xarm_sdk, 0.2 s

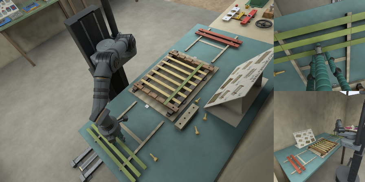R 480 -346 16, 0 0 -100, -87 -49 0, 42. Base. Camera 897 -393 869, -53 33 -78, 70 69 -18
arm.set_servo_cartesian([480.4, -346.0, 16.0, 179.9, 0.2, -60.5])
arm.set_gripper_position(278)
base.move(0.0, 0.0, 0.0)

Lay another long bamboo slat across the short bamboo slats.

arm.set_servo_cartesian([480.4, -345.8, 16.1, 179.9, 0.2, -60.5])
arm.set_gripper_position(132)
